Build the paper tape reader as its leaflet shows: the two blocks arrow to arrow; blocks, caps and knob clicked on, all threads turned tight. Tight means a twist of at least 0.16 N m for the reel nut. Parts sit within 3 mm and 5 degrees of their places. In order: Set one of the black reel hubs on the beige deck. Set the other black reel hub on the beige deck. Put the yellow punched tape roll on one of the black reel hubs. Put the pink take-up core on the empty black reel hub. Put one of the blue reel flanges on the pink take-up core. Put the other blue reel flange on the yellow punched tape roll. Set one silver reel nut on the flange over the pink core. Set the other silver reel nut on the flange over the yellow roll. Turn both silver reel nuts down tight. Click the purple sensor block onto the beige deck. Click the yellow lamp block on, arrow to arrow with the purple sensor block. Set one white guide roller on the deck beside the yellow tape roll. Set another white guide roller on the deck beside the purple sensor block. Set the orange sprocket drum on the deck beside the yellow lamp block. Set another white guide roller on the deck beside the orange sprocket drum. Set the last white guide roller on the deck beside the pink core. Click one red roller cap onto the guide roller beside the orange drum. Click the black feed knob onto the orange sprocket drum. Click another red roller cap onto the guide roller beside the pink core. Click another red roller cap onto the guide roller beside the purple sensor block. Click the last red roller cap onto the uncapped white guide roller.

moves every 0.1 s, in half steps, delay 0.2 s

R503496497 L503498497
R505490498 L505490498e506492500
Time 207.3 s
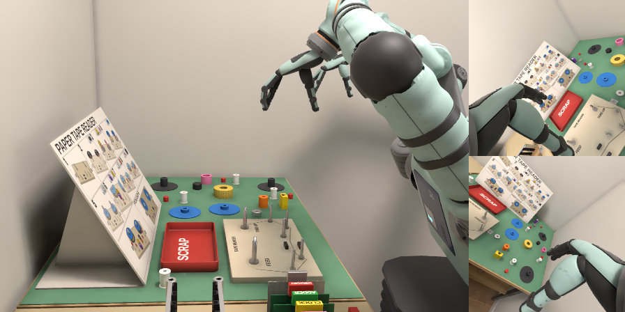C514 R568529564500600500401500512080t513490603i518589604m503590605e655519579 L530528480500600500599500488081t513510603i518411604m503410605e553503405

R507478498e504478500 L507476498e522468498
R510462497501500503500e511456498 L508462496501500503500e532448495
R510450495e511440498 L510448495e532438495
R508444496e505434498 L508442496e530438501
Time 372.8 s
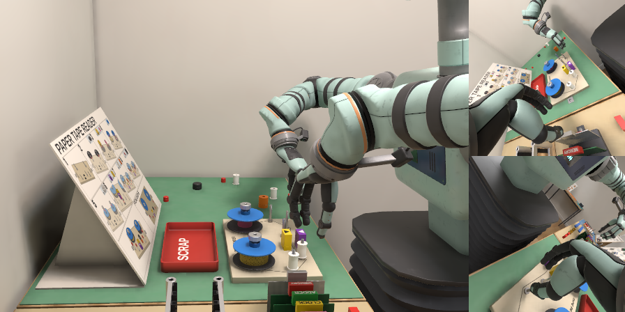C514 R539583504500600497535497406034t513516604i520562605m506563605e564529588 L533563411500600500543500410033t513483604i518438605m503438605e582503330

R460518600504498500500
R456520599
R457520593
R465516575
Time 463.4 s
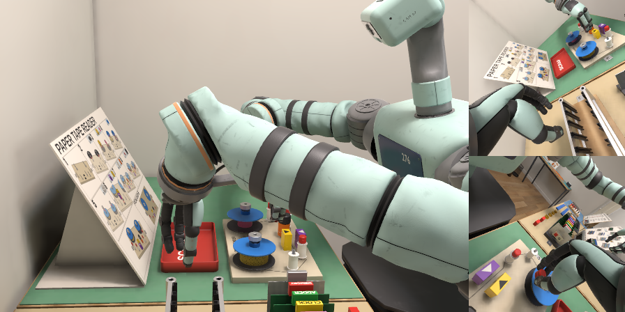C514 R525581462500600501517501402008t512527604i520548606m505548606e521543559 L487563386500600500543499410033t513483604i518438605m503438605e558535334

R528524455498482499500
R517522477498490499500
R507510492
hold
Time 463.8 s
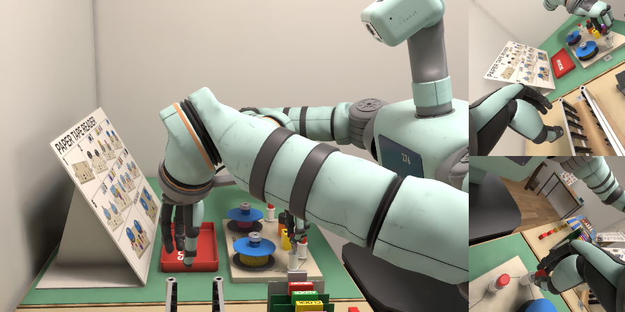C514 R532585449500600500534500406008t512527604i520548606m505548606e513549542 L487563386500600500543500410033t513483604i518438605m503438605e558535334

hold
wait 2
R501496503
R500496506
hold
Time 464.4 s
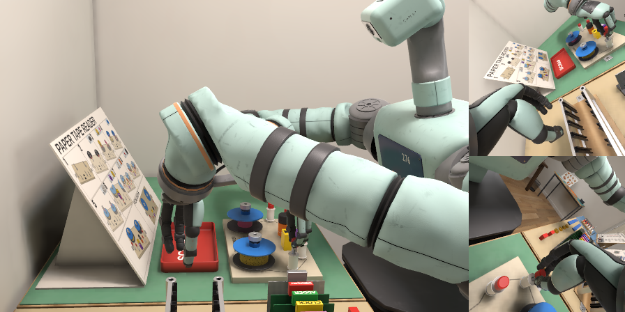C514 R533586448500600500535500406008t512527604i520548606m505548606e513550541 L487563386500600500543500410033t513483604i518438605m503438605e558535334

hold
R503498503
hold
hold
R500500500498500499500
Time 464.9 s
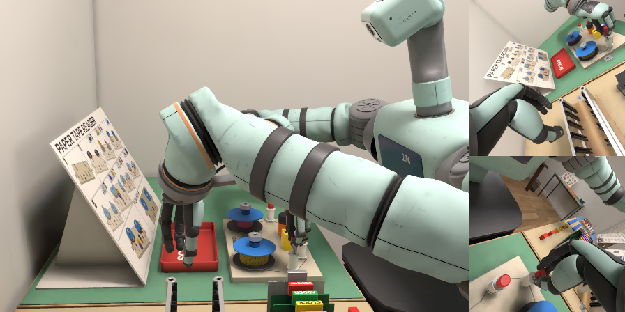C514 R533586449500600500535500406008t512527604i520548606m505548606e513550542 L487563386500600500543500410033t513483604i518438605m503438605e558535334

R500504500494500500500t501507498i499495498
R501506503492500499500
R501506503492500499500
R502508501494500500500
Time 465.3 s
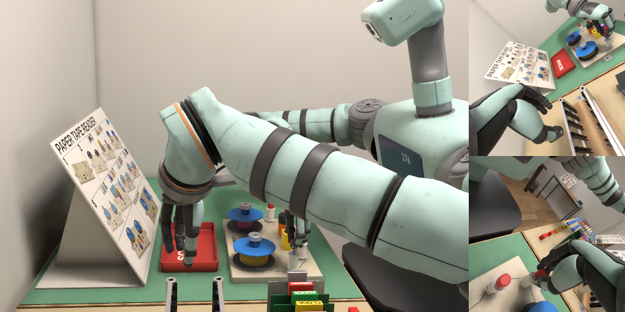C514 R532587449500600497535497406008t512527604i520547606m505548606e513552542 L487563386500600500543500410033t513483604i518438605m503438605e558535334

R502508501
R502504501
hold
hold
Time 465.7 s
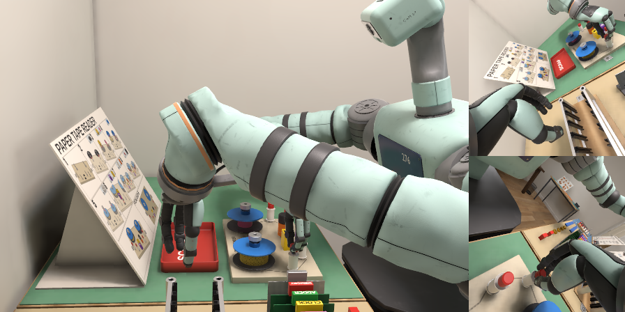C514 R532589448501600493535493407008t512527604i520547605m505548606e515555544 L487563386500600500543500410033t513483604i518438605m503438605e558535334

R501500503
R501502503
Rt500502500i500499500m500499500
Rt500499500i500501500m500501500
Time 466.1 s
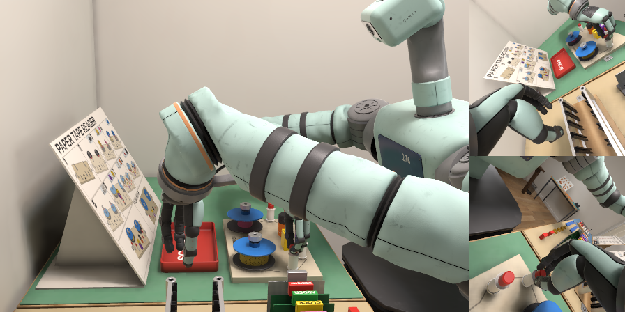C514 R532590448501600493535493407008t512527604i520547605m505548606e515556544 L487563386500600500543500410033t513483604i518438605m503438605e558535334

Rt500498500i500501500
Rt500498500i500502500m500502500
Rt500497500i500502500m500503500
Rt500495500i500507500m500507500
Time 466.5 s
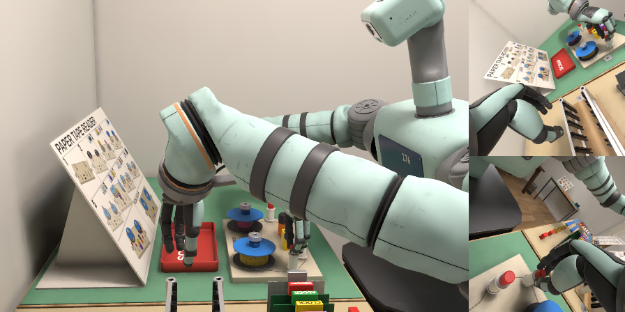C514 R532590448501600493535493407011t512526604i521549606m505550606e515556544 L487563386500600500543500410033t513483604i518438605m503438605e558535334

Rt501497500m500507499
Rt501499500m500504499
Ri499502500
R504496501
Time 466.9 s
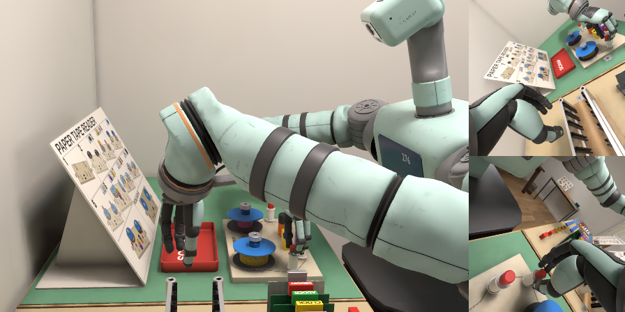C514 R532590449501600493535493407021t512522604i521555606m505556605e515556544 L487563386500600500543500410033t513483604i518438605m503438605e558535334

R502484501504500501500
R501474498508500501500
R506480483508500501500
R511490470508500501500
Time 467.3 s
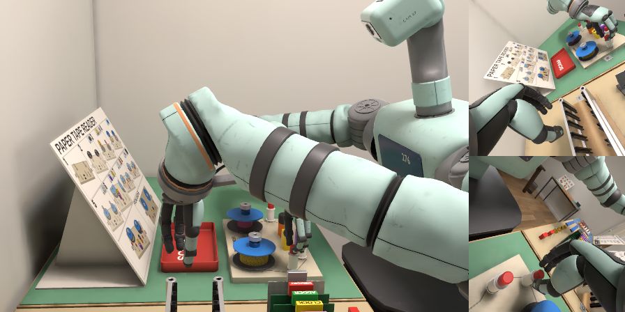C514 R532588449500600495535496406021t513522604i520556606m505556605e514554544 L487563386500600500543500410033t513483604i518438605m503438605e558535334

R508494478
R503498493
R502502501
R503504503
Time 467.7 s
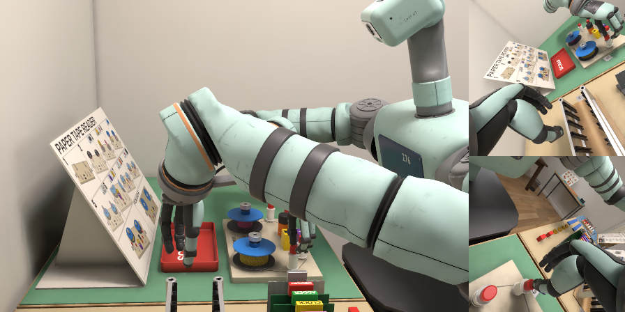C514 R533586444500600500535500406021t513522604i520556606m505556605e511550536 L487564386500600500543500410033t513483604i518438605m503438605e558535334

R503506503
R502510501
R502514501
R502516501
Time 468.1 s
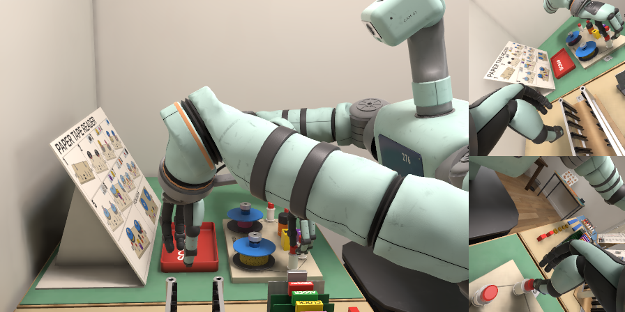C514 R533587444500600500535500406021t512523604i520556606m505556605e511550536 L487563386500600500543500410033t513483604i518438605m503438605e558535334

hold
hold
R501504503t502500501
R500494504
R497490514
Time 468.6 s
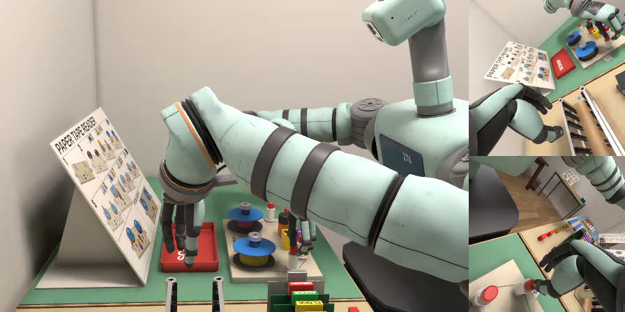C514 R533587444499600501535501406021t512522604i520556606m505556605e511550536 L487563386500600500543500410033t513483604i518438605m503438605e558535334

R498490523
R500496523
R499504519t499500500
R500514511
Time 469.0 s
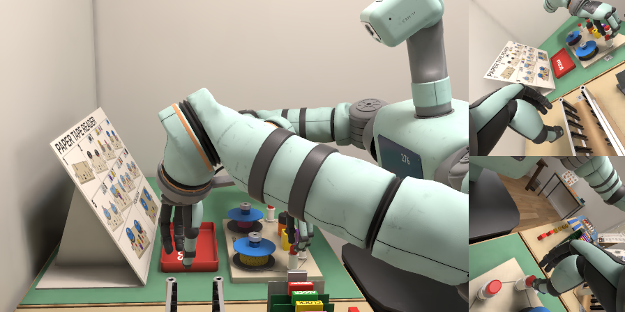C514 R532586446500600500535500406021t513522605i520556606m505556605e512550539 L487564386500600500543500410033t513483604i518438605m503438605e558535334

R501522503
R502516501
hold
hold
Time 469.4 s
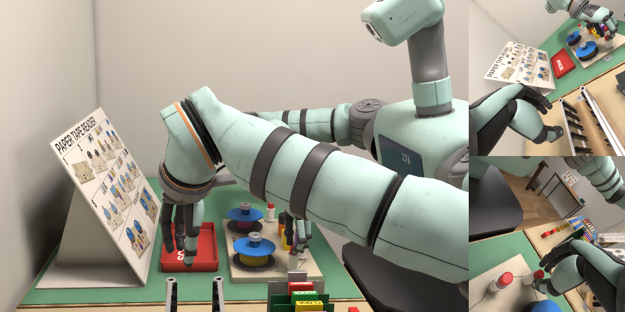C514 R532590449500600500535500406021t513522605i520556606m505556605e513552541 L487563386500600500543500410033t513483604i518438605m503438605e558535334

R501498503t500504500i500496500m500498500
Rt500506500i500494500m500495500
R502498501i500494500
Rt500506500i500493500m500495500
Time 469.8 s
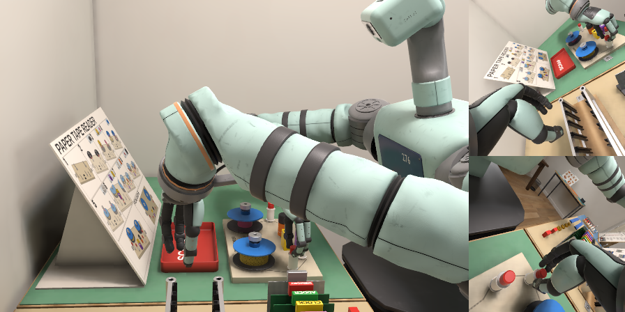C514 R532590449500600500535500406018t513524605i520554606m505555605e513553541 L487563386500600500543500410033t513483604i518438605m503438605e558535334

Rt500505500i500493500m500495500
Rt500500499i500498499m500495500
Rt500503499i500496499m500499500
Rt501508498i499495498m500499499
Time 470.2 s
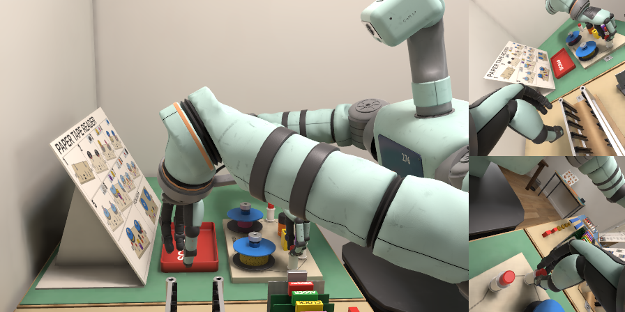C514 R532590449500600500535500406009t513528605i520549607m505550606e513553541 L487563386500600500543500410033t513483604i518438605m503438605e558535334

Rt501513497i499493498m500497498
Rt501511497i499494498m500497498
hold
R502494501i498494498
R502492501
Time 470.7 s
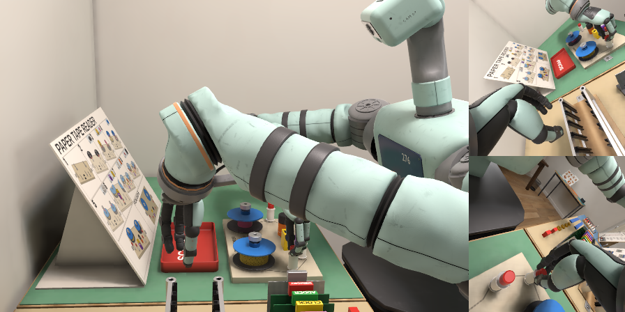C514 R532590449500600500535500406007t513529605i521548606m506550605e513553541 L487563386500600500543500410033t513483604i518438605m503438605e558535334

hold
Rt501511496i498493497m499496498
Rt501512496i498492497
hold
Rt501509497i499494498m500497499
Rt500503499i500498499m500499499
R502496501t500499500i500501500m500501500
Rt500499500i500502500m500502500
R503494503i499500500m500501500
R502480505t500499500i500501500m500501500
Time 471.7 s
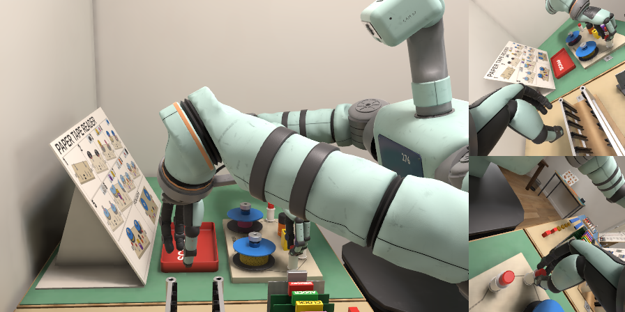C514 R532590448500600500535500406010t513527605i521550606m505550605e513553541 L487563386500600500543500410033t513483604i518438605m503438605e558535334

R502462507t500496500i500504500m500504500
R499440519t500491500i500512499m500510500
R498424533t500487499i499515499m500515500
R498418540t500484499i499517499m500518500
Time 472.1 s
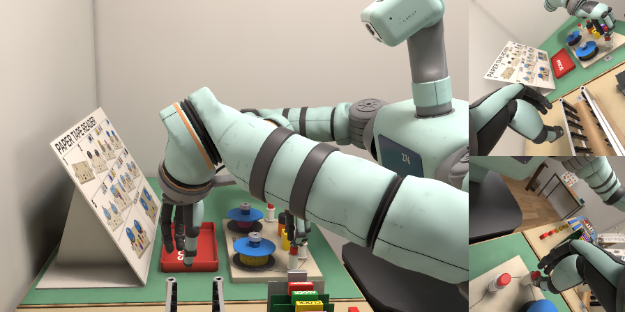C514 R532584450500600500535500406015t513525605i521552606m505553605e513549542 L487563386500600500543500410033t513483604i518438605m503438605e558535334

R498416540t500483500i500516500m500518501
R498416540m500511500
R499420538
R499436530
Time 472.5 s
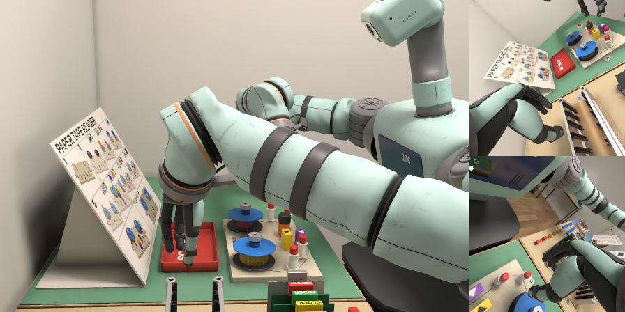C514 R531566458500600500535500406052t512508605i520572606m505573605e516537549 L487563386500600500543500410033t513483604i518438605m503438605e558535334

R499456521502500501500
R500476511
L502496501
hold
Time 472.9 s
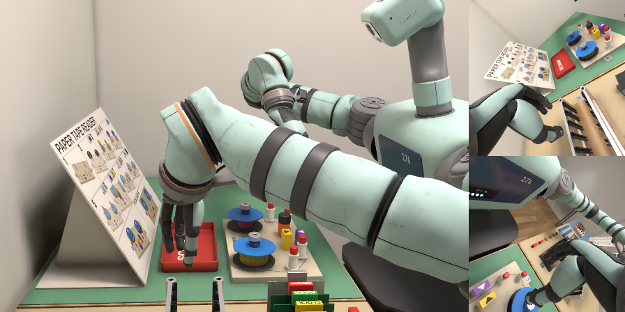C514 R531554464499600500535500406060t512503605i520575606m505576605e520528555 L487563386500600500543500410033t513483604i518438605m503438605e558535334

hold
hold
hold
hold
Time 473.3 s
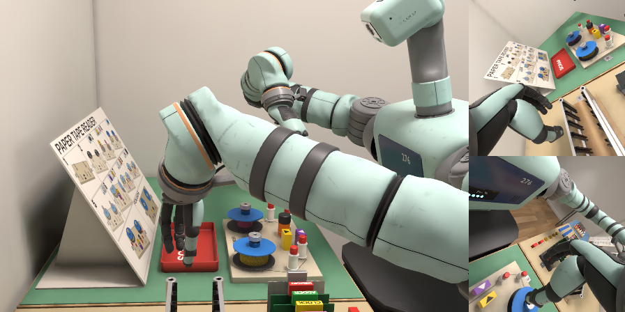C514 R531554464499600500535501406060t512503605i520575606m505576605e520527555 L487563386500600500543500410033t513483604i518438605m503438605e558535334

hold
hold
hold
hold
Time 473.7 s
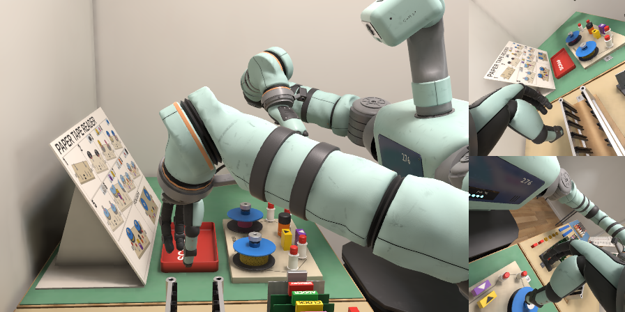C514 R531554464499600501535501406060t512503605i520575606m505576605e520527555 L487563386500600500543500410033t513483604i518438605m503438605e558535334

done
